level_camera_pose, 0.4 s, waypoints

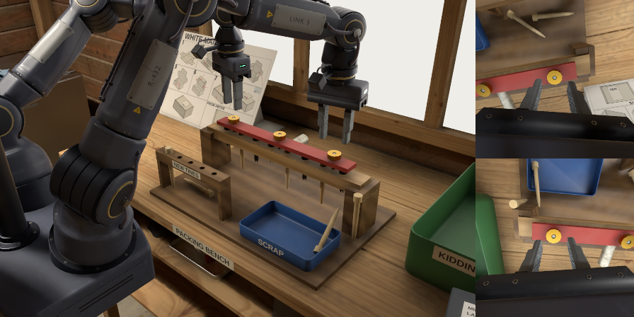R 187 434 875, 0 100 0, -83 0 55, 40. L -29 434 1081, 0 100 0, -50 0 86, 41. Base. Camera 1492, -2 48 88, 100 4 0
R547609469500600500417500555040 L493609520500600500450500586041 B500500500

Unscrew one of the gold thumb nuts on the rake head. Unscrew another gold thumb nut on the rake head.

R547619468500600500417500556040 L493619520
